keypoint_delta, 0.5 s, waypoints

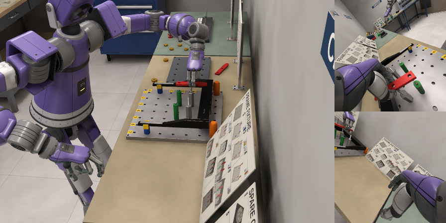R -285 760 825, 17 98 1, 98 -17 9, 62, tips 15 8 124, 23 85 125, 6 85 126, -10 41 66. L 68 792 1420, 0 100 0, 18 0 98, 19, tips 15 -29 124, 24 -62 125, 6 -63 125, -10 -43 56. Base. Camera 924, -3 55 83, 100 6 0

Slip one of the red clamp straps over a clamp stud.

R500500500505499501496501500t500500500i500500500m500500500r500500500 L497509511497499486503499514t502482495i498509497m500507497r500501501
